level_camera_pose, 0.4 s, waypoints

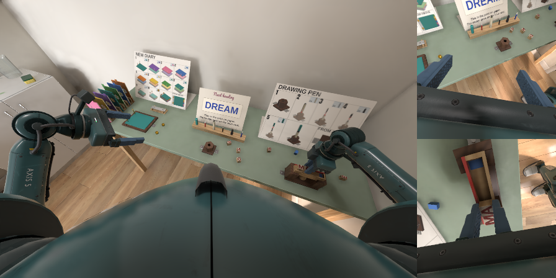R 426 547 261, 0 100 -1, -37 -1 -93, 21. L -258 354 319, 58 63 52, 58 13 -80, 110. Base. Camera 647, 0 79 61, 100 0 0
R606637315500600499463499407021 L435588330558563552558513420110 B500500500

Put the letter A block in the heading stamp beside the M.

R606638315500600500463500407000
